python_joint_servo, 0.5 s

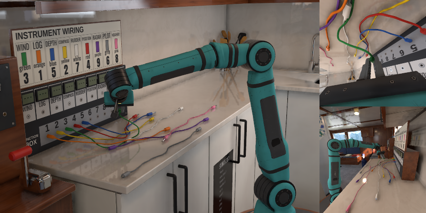R joints -43 4 96 -50 91 106, 660 294 119, 41 -65 -64, 84 54 0, 12. Camera -210 1647 541, 44 -86 -25, -89 -45 -2
arm.servo_j([-0.754, 0.075, 1.672, -0.879, 1.582, 1.842])
arm.gripper.move(0.012)

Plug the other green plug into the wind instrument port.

arm.servo_j([-0.845, 0.136, 1.552, -0.915, 1.366, 1.589])
arm.gripper.move(0.000)
